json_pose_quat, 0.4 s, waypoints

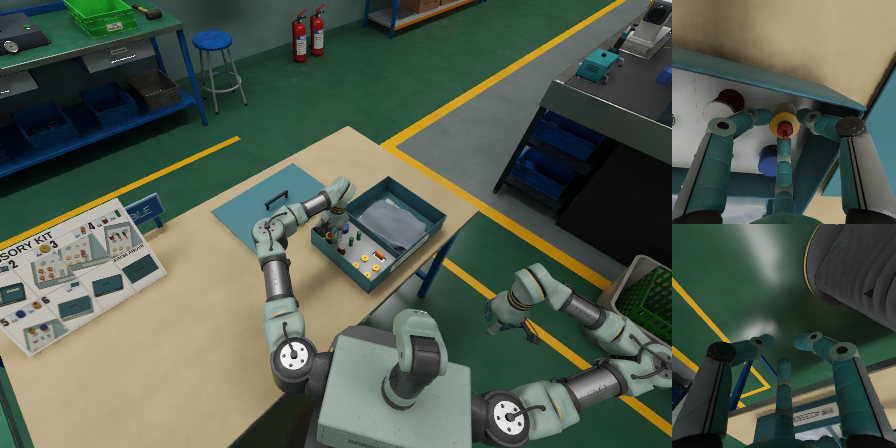R 330 -282 149, 0 0 -100, 1 100 0, 27, tips 0 -21 146, 19 11 147, -19 11 147. L 592 261 53, -2 10 -99, -21 97 11, 32, tips 0 25 147, 21 -12 146, -19 -11 146. Base. Camera -182 113 1062, 63 11 -77, 23 -97 5
{"right": {"position": [0.330, -0.282, 0.149], "rotation": [0.002, 0.005, 1.000, 0.000], "gripper": 0.027, "thumb": [0.000, -0.021, 0.146], "index": [0.019, 0.011, 0.147], "middle": [-0.019, 0.011, 0.147]}, "left": {"position": [0.592, 0.261, 0.053], "rotation": [0.005, 0.105, -0.993, -0.053], "gripper": 0.032, "thumb": [0.000, 0.025, 0.147], "index": [0.021, -0.012, 0.146], "middle": [-0.019, -0.011, 0.146]}, "base": [0.000, 0.000, 0.000]}

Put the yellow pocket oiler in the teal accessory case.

{"right": {"thumb": [0.000, -0.021, 0.147]}, "left": {"position": [0.592, 0.261, 0.052], "rotation": [0.006, 0.105, -0.993, -0.053], "gripper": 0.029, "thumb": [0.000, 0.024, 0.147], "index": [0.020, -0.012, 0.146], "middle": [-0.018, -0.011, 0.146]}}
